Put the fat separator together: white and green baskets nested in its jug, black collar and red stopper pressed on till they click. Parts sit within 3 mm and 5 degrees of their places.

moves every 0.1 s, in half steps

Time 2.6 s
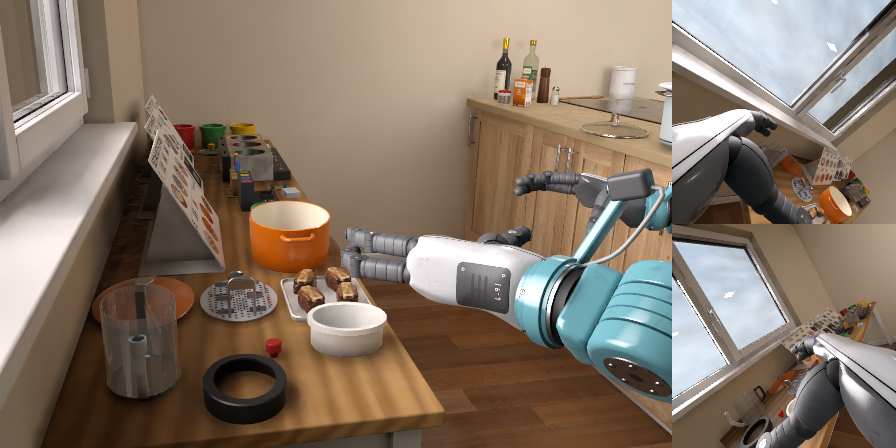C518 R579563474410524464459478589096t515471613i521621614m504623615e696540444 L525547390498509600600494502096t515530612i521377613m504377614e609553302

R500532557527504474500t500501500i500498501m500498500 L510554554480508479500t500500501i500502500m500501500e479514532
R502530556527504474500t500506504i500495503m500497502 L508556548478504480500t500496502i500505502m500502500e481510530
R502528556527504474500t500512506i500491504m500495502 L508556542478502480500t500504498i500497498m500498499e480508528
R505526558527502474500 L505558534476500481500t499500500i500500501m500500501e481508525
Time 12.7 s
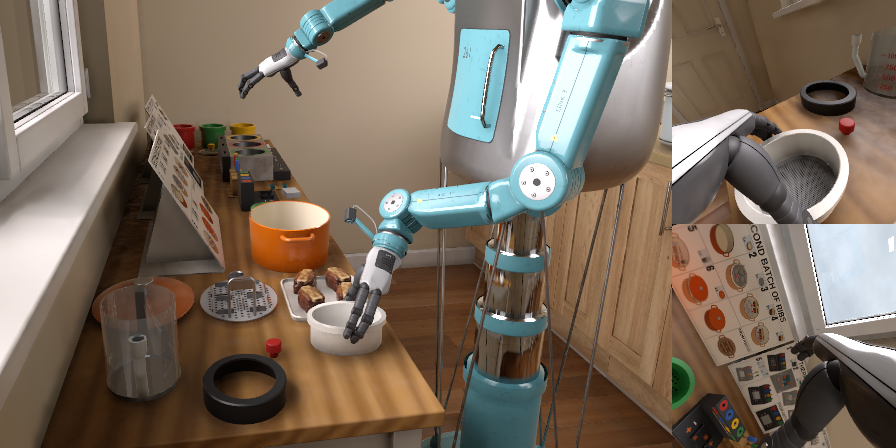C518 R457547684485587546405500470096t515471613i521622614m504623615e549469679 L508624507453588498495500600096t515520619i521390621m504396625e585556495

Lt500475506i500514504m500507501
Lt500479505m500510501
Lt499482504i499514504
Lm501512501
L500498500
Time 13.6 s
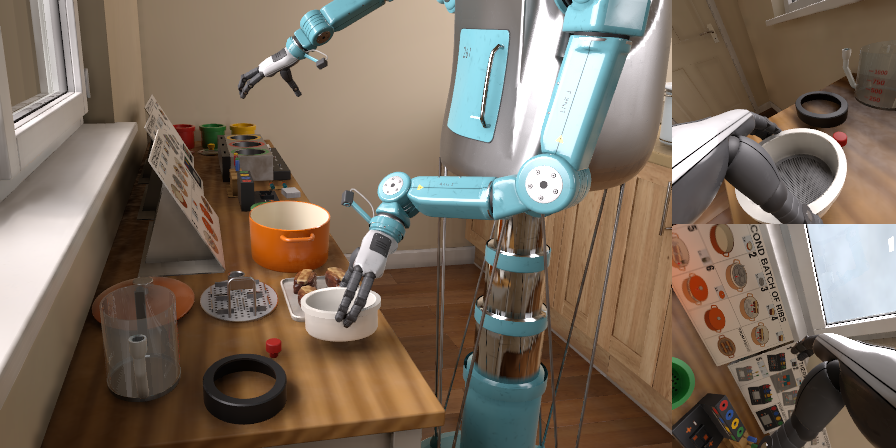C518 R457547684485587546405500470096t515471613i521622614m504623615e549469679 L505613505454589501503500600096t516516621i521390621m504395625e586557492

L463416479500530500500t498484503i499515504e496496438
L456412477500534500500e486492433
L454410476500538500500e481488432
L453410474500538500500e478484436
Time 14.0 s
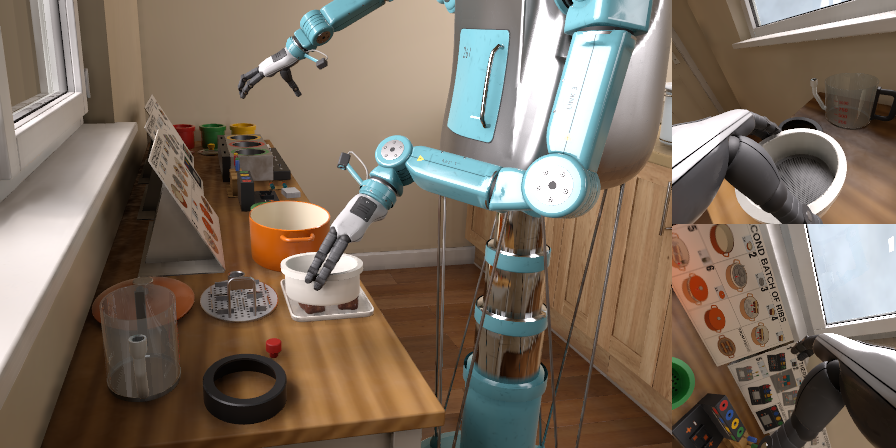C518 R457547684485587546405500470096t515471613i521622614m504623615e549469679 L497597501456589512525500597096t515516621i521390621m504395625e584555478

L451410474501536502500e470480438
L451412474501536502500e467474440
L451412474500538500500e463470441
L449412473500536500500e460464444
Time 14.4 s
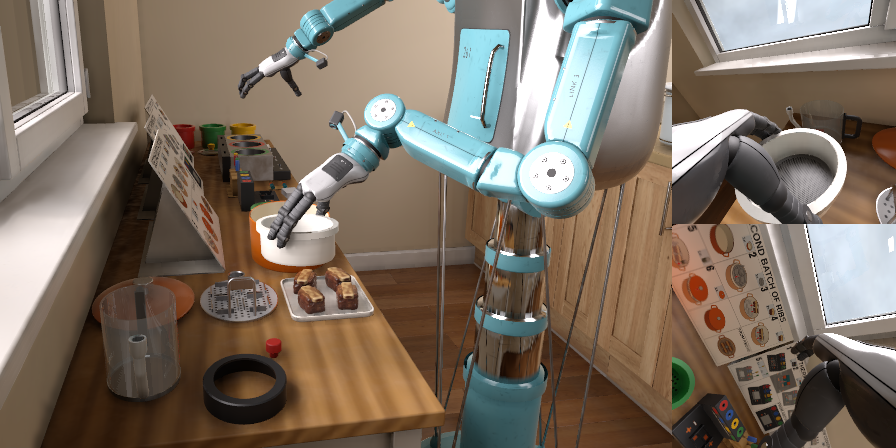C518 R457547684485587546405500470096t515471613i521622614m504623615e549469679 L486575495461589525554500584096t515516621i521390621m504395625e578550465

L449412473500536500500e456460445
L449412473500538500500t498485503
L449414473500538500500
L449414473500536500500
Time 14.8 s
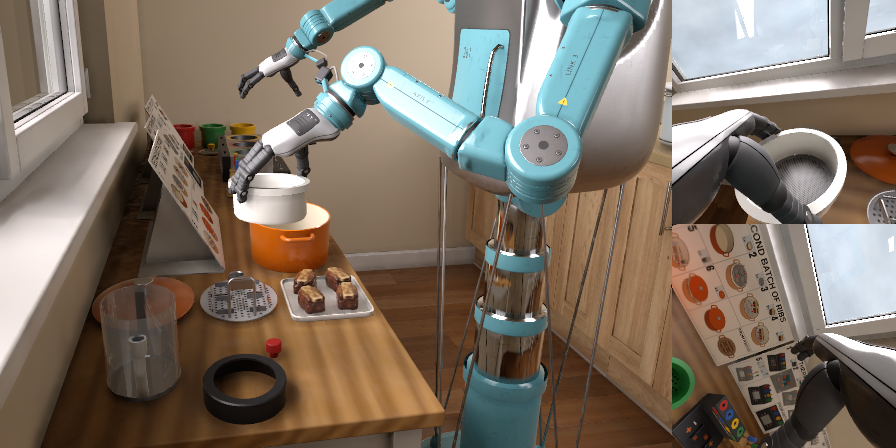C518 R457547684485587546405500470096t515471613i521622614m504623615e549469679 L476559490468589533572500569096t515516621i521390621m504395625e568541454

L449412473501536502500
L447412474503536501500
L446414472500536500500t498486503i499516504m501512501
L447414474500536500500
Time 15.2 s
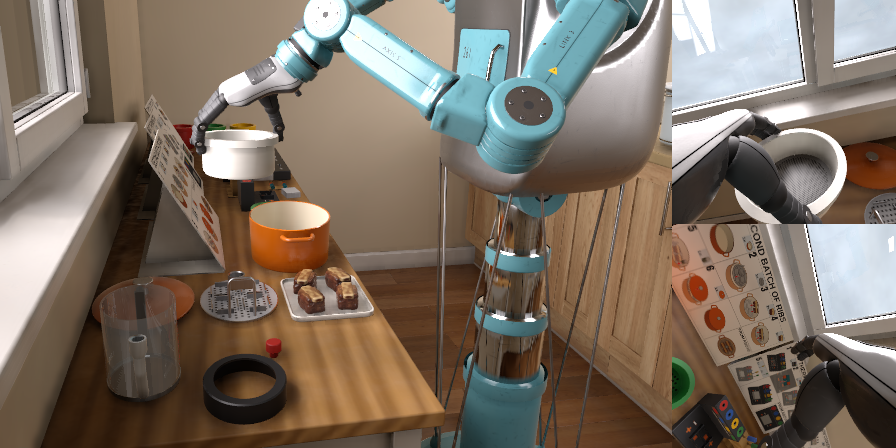C518 R457547684485587547405500470096t515471613i521622614m504623615e549469679 L464538484480589541590500544096t515516621i522390622m504395625e558529447

L447416474500536500500
L447420476501532502500
L452430476501520502500
L459442480500510500500
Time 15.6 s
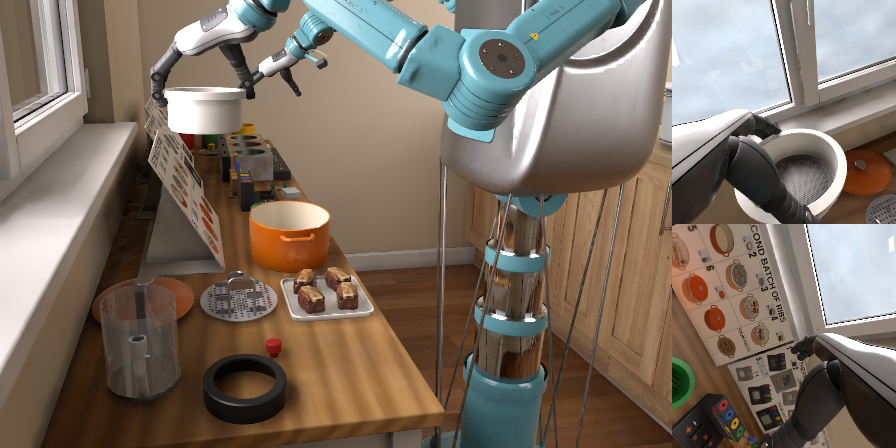C518 R457547684485587547405500470096t515471613i521622614m504623615e549469679 L453522479488589545597500526096t515516621i522391622m504395625e546515447

L464460483
L470476485
L482490489
hold
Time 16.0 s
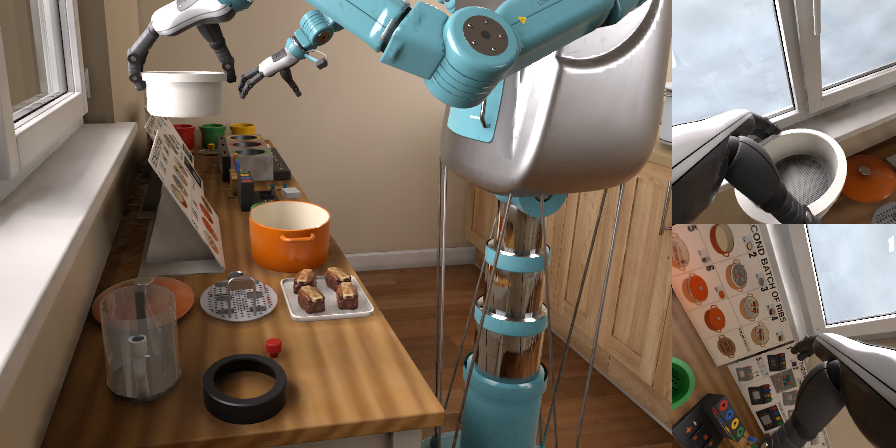C518 R457547684485587546405500470096t515471613i521622614m504623615e549469679 L448517476489589545597500525096t515516621i522391622m504395625e541509449

L500500500
hold
hold
R500506500 L500506500
R500514500e498514501 L500514500t499486503i498516504m502512502e499516498
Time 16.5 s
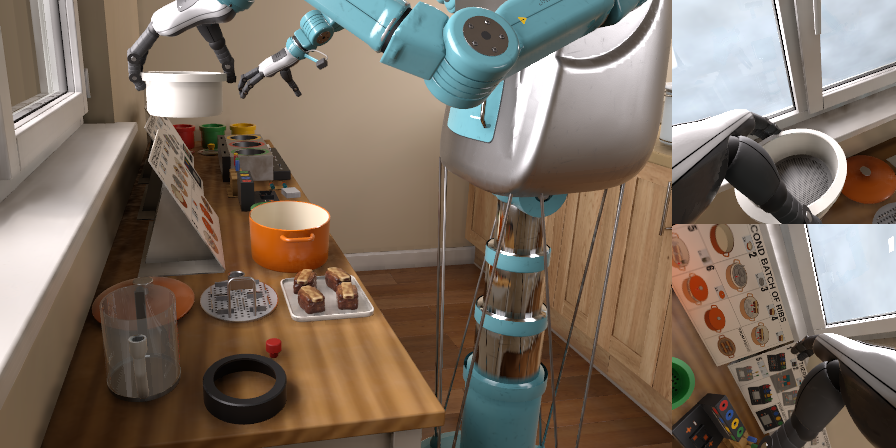C518 R457547684485587546405500470096t515471613i521622614m504623615e549469680 L448518476489589545597500525096t515516621i522391622m504395625e541509449

R500526500e497524499 L500526500e496530499
R499534498e497532499 L497536499e494542502
R497540499e497538499 L497542499e494548502
R500550500e496544499 L500550500e496554501
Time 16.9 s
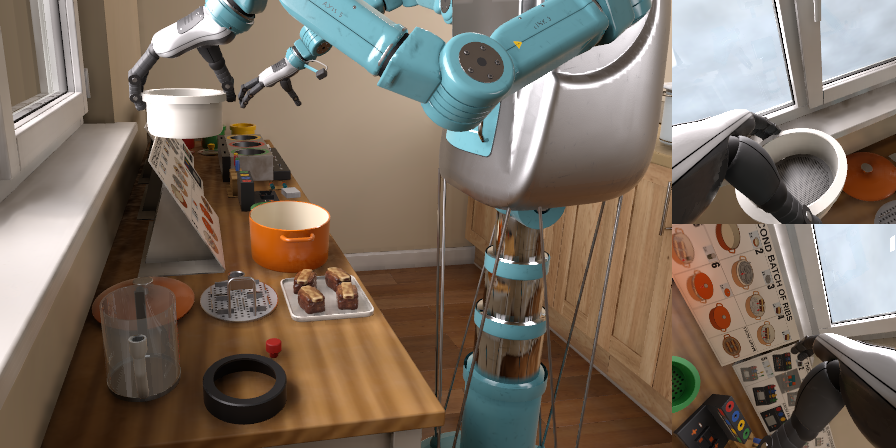C518 R457553684485587546405500470096t515471613i521622614m504623615e548476679 L448524476489589545597500525096t515517621i521391622m504395626e541518449

R500552500e494546500 L500552500e498556501
R500548500501500497500e493540498 L500546500e496550499
R500542500e495534498 L500542500e495548498
R500540500e495532498 L500540500e493548498
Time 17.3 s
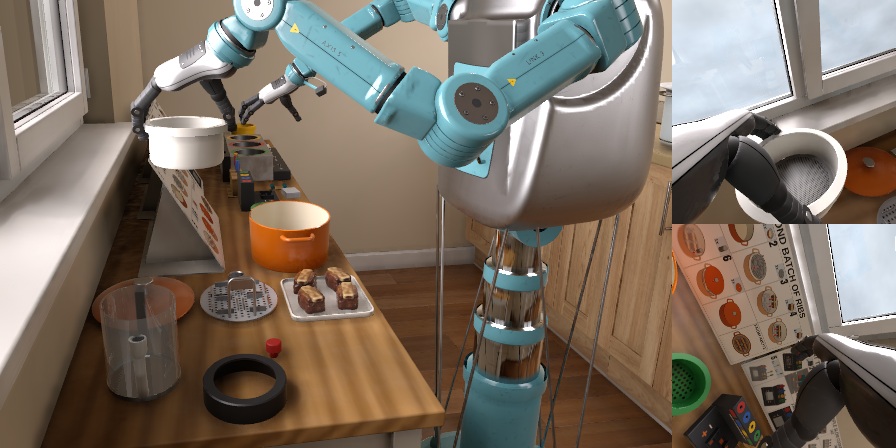C518 R457564684486587547405501470096t515471613i521622614m504623615e547485679 L448535476489589545597500525096t515517621i521391622m504395626e540529449

R500542500e495534498 L500544500e493550498
R498544501e495536498 L500544500e493550498
R500542500e495534498 L500542500e493548498
R500538500e497530497 L500538500e492544496
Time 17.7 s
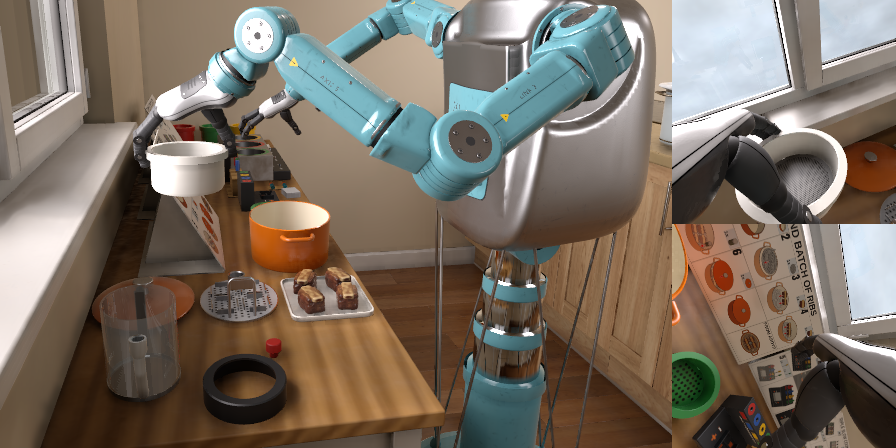C518 R457574684486587547405501470096t515471613i521622614m504623615e546492679 L448545476489589545597500525096t515517621i521391622m504395626e539540448

R500540500e495532498 L500540500e492546496
R500542500e495532498 L499540498502500499500e492548496
R500542500e495532498 L500542500e492548496
R500540500e495532498 L500538500e492546496
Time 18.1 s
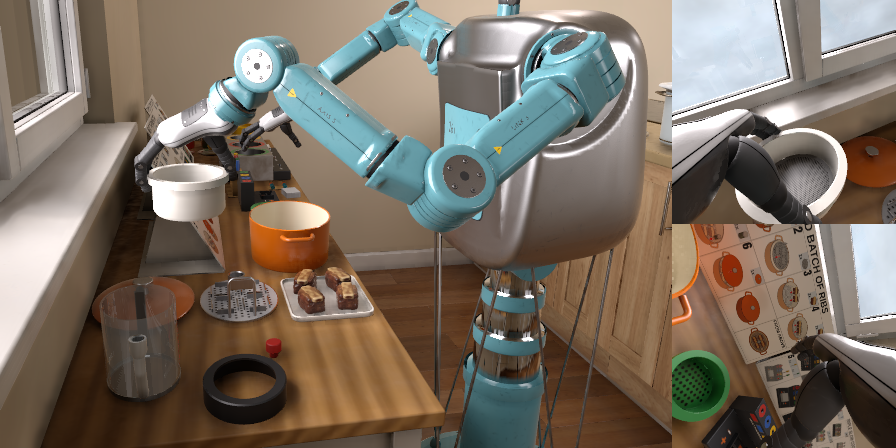C518 R457582684486587547405501470096t515471613i521622614m504623615e545499678 L448553476489588545597499525096t515517621i521391622m504395626e538550447

R500540500e495532498 L500540500e492546496
R500540500e495532498 L500540500e492548496
R500540500e497532497 L500540500t500486503i498517504m501513501e490548497
R500540500e497534497 L500540500e490548497
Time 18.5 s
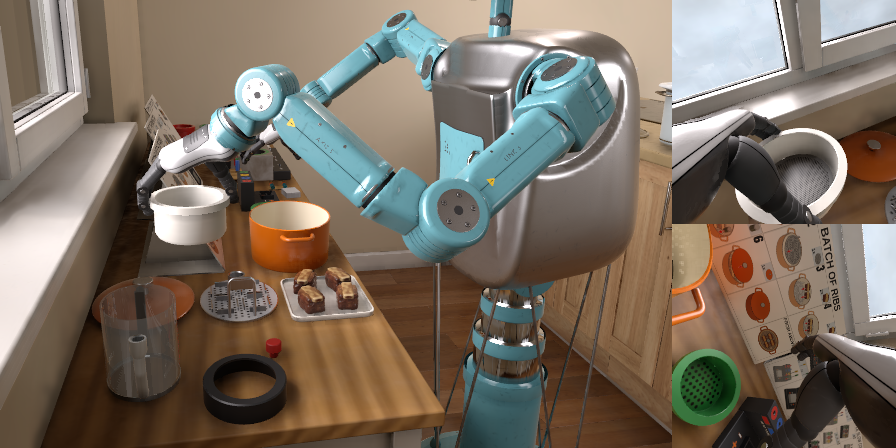C518 R457592684486587547405501470096t515471613i521622614m504623615e544506677 L448563476489588545597499525096t515517621i521391622m504395626e536561447

R500540500e497534497 L500540500e490548497
R500540500e495534498 L500540500e490548497
R500540500e497532497 L500538500e492548496
R500538500e497532497 L501536502e490546495
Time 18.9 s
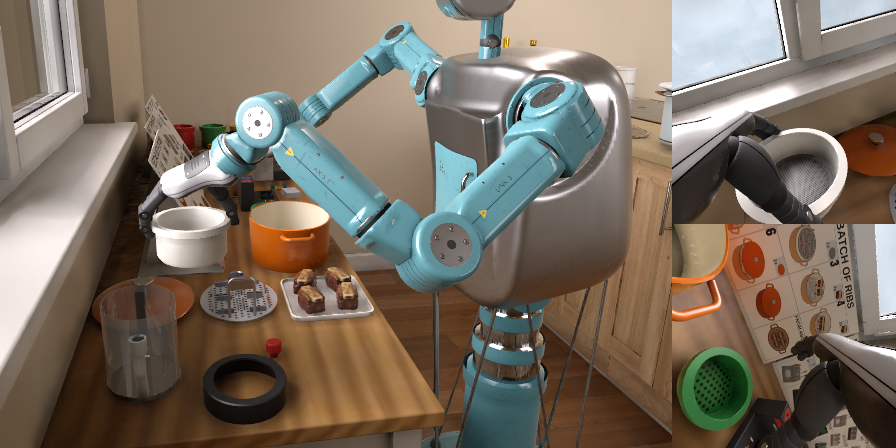C518 R457600684486587547405501470096t515471613i521622614m504623615e543514677 L448571476489588545597500525096t516517621i521391622m504395626e535572446

R502532499e498526494 L503530501e488544496
R503522501e500518494 L502520499e486536496
R501510502499500503500e501510496 L502508499e491522499
hold
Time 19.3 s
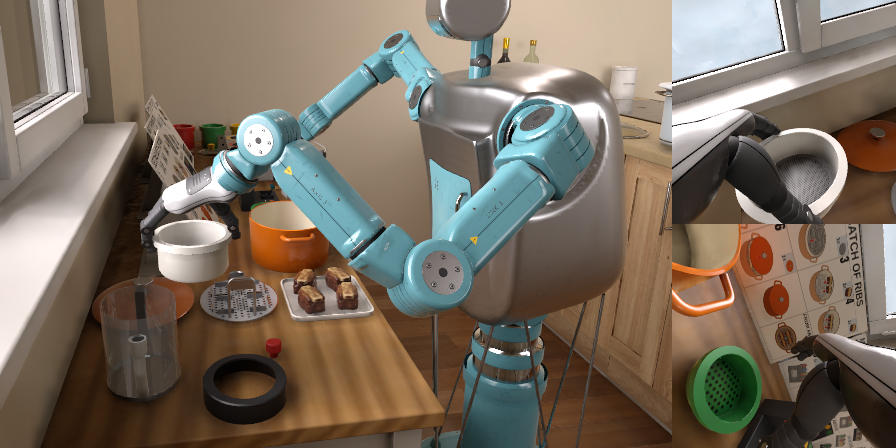C518 R457605684486587547405501470096t515471613i521622614m504623615e543518675 L448576476489588545597499525096t516517621i521391622m504395626e532579445

L501498502498500501500
hold
hold
hold
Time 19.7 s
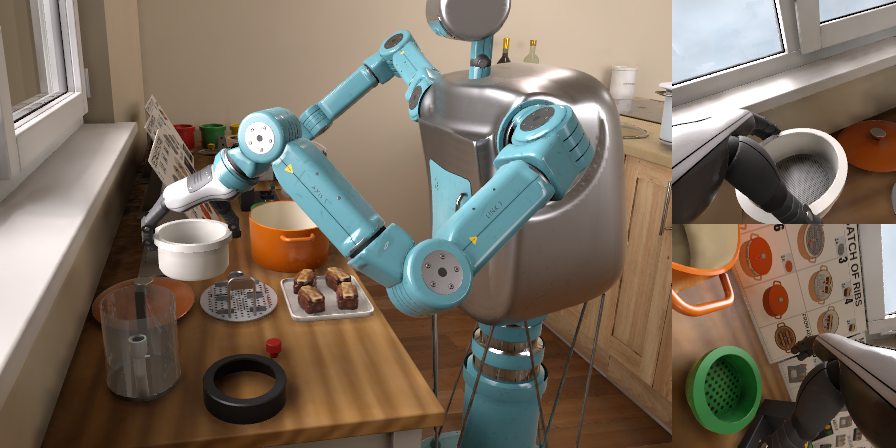C518 R457605684485587546405500470096t515471613i521622614m504623615e543518676 L448576476488589545597500525096t516517621i521391622m504395626e532579445

R500500500 L485512499
L468520498
L451528500t498486503
L445532500
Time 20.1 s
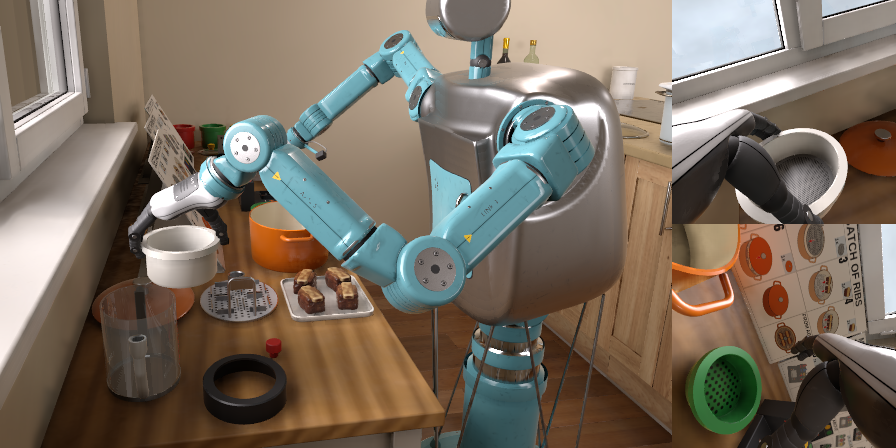C518 R457605684485587546405500470096t515471613i521622614m504623615e543518676 L442579476489589545597500525096t516517621i521391622m504395626e530578447

L445532500
L449530498503498501500
L460524499
L470518500
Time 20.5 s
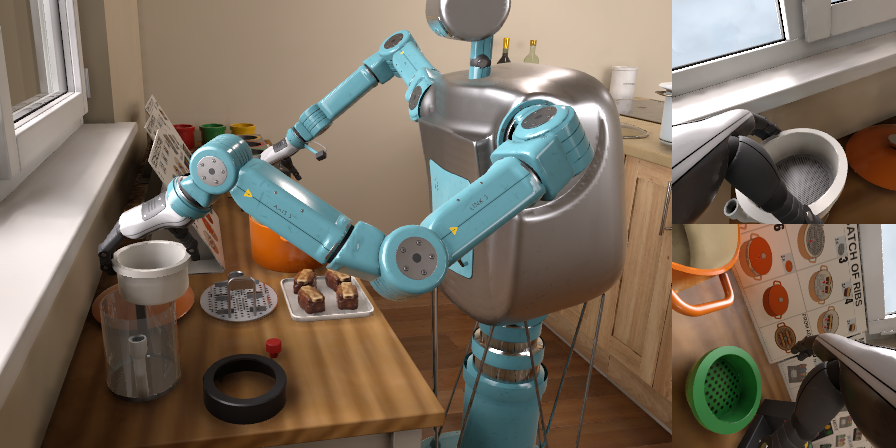C518 R457605684485587547405500470096t515471613i521622614m504623615e543518676 L432586476489588546597499525096t516517621i521391622m504396626e525576452

L483510499
hold
hold
hold
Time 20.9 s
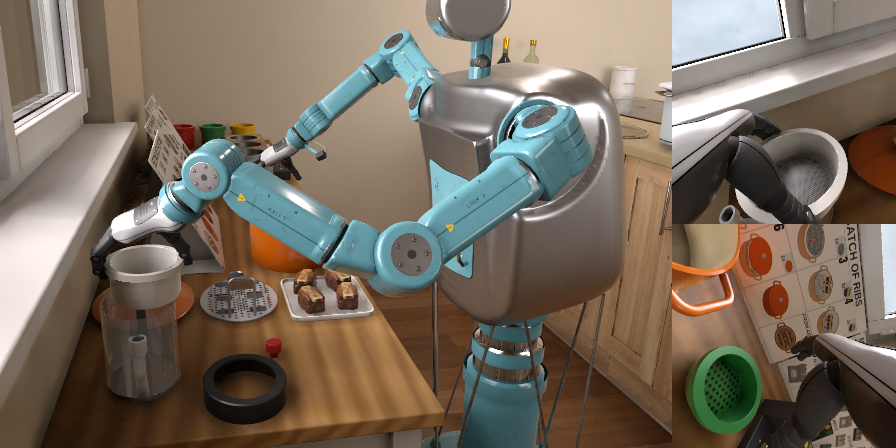C518 R457605684485587546405500470096t515471613i521622614m504623615e543518676 L429587476488588546597500526096t516517621i521391622m504396626e524576453

L492502496
L483506493
L483508493502502499500t497485503i499517504
L490510495
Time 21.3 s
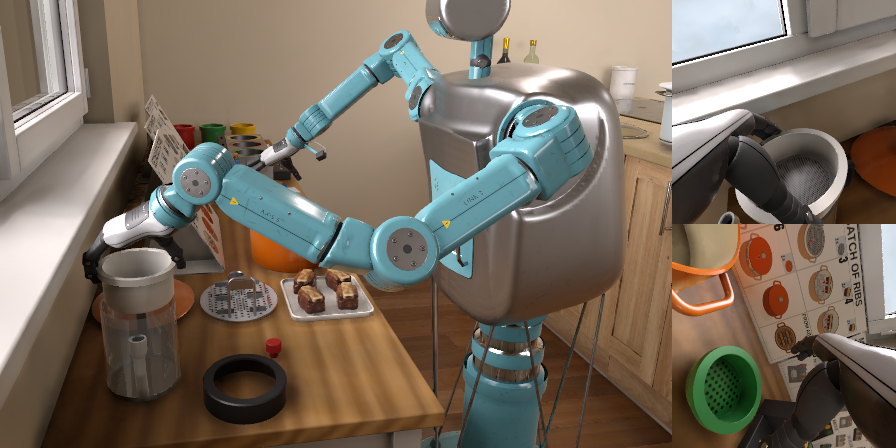C518 R457605684485587546405500470096t515471613i521622614m504623615e543518676 L427588474489588547597499525096t515517621i521391622m504395626e523574454

L495510498
L497512499
L500518500
L500522500
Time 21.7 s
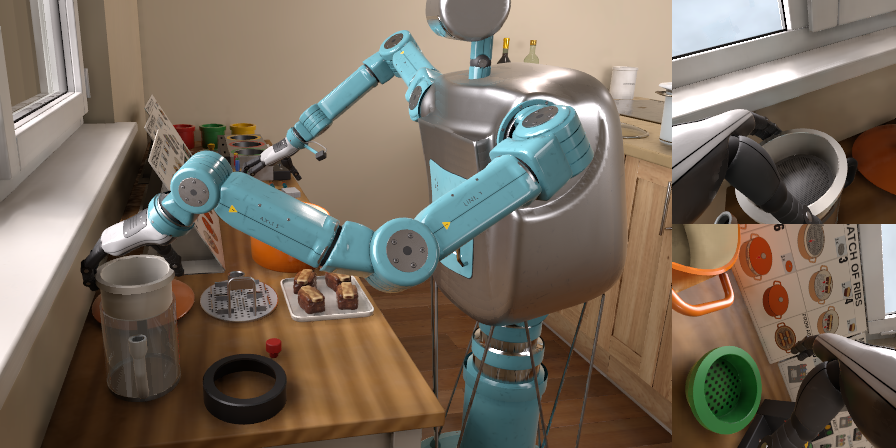C518 R457605684485587546405500470096t515471613i521622614m504623615e543518676 L426591474489588547597499525096t515517621i522391622m504395625e523575454

L500530500
L500536500
L500534500
L500530500
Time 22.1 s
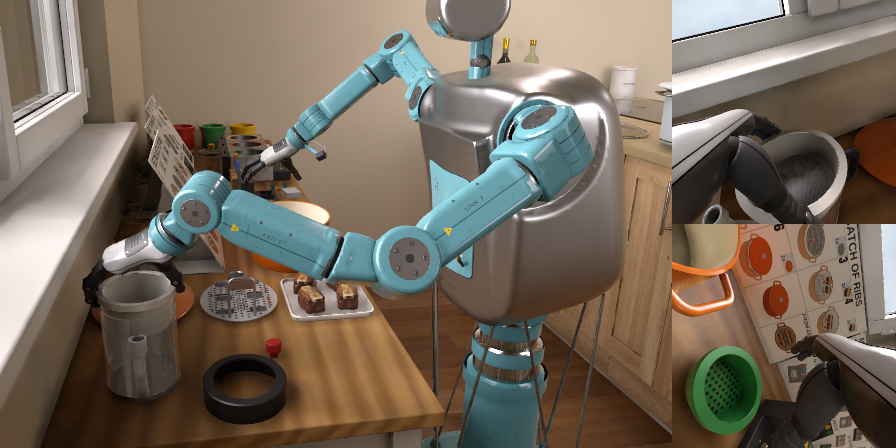C518 R457605684485587546405500470096t515471613i521622614m504623615e543518675 L426598474489588547597499525096t515517621i522391622m504395625e524578455

L500524500
L502520499
L503518501
hold
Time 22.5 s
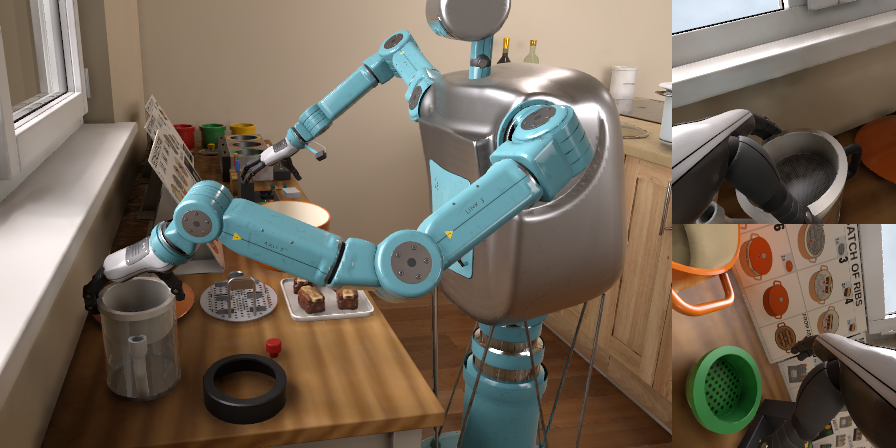C518 R457605684485587546405500470096t515471613i521622614m504623615e543518676 L426601474488588546597500525096t515517621i522391622m505395625e525579455

hold
hold
R500518500500496500500 L500504500t500493502i499508503m500507501
R500538500500492500500 Lt501500500i500500501m500500501
R500552500499490498500 L501502502t500501499i500499499m500499500
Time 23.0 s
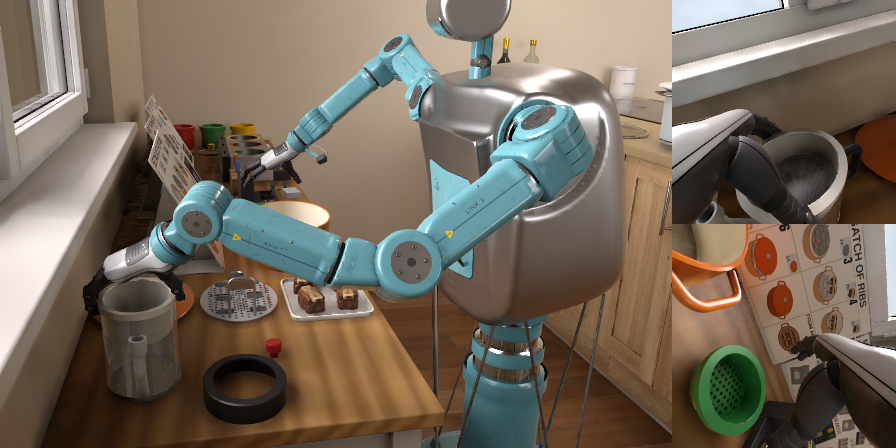C518 R457609684484587546406500467096t515471613i521622614m504623615e543521676 L426601474488588546597500525096t516517620i522389622m505394625e525579456

R500556500499490498500 Lt499502499i500500499m500499499
R502548499498492501500 Lt499502499i500499499m500499499
R501538497498496501500 L503496501t500502498i500498498m500498498
R499520498 L510480505t500506495i499490493m500487491
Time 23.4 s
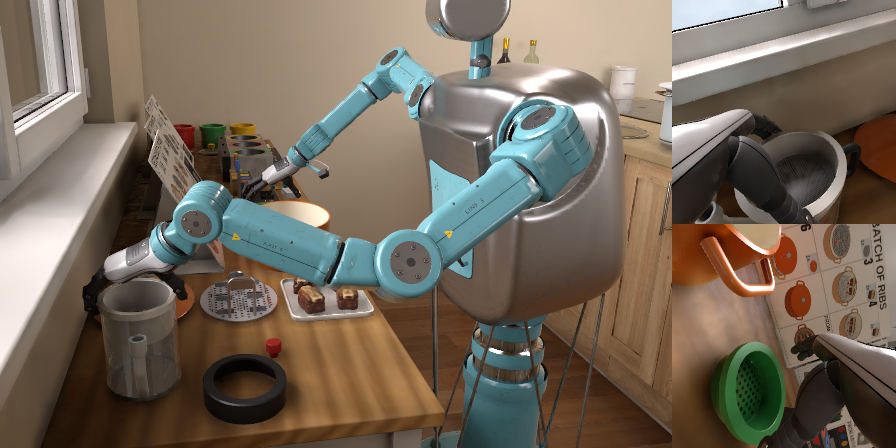C518 R457619684482588544408500462096t515471613i521622614m504623615e541529678 L426601474489588546597499525096t515520619i522388620m504391624e525579456

L519466513t499508495i499490493m500485489
L538460529498498501500t498506497i499493496m500487491
L557464544496498499500t500502498m500496497
L571472554493498498500m500500501
